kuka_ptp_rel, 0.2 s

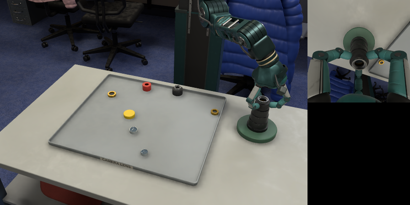R joints -35 31 76 30 -80 132, 465 338 109, -1 -1 -100, -9 -100 1, 40, tips 0 -27 136, 24 14 136, -26 15 137. Torso joints 822. Base. Camera 1368 308 755, -75 -28 -60, -34 94 -1

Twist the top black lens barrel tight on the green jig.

PTP_REL {A1 -2.99, A2 -2.72, A3 4.80, A4 -14.36, A5 6.39, A6 23.37}
GRIP(25.5)
SET_thumb({thumb_x 0.0, thumb_y -9.4, thumb_z 3.7})
SET_index({index_x 9.6, index_y 5.8, index_z 6.5})
SET_middle({middle_x -7.4, middle_y 4.5, middle_z 5.1})
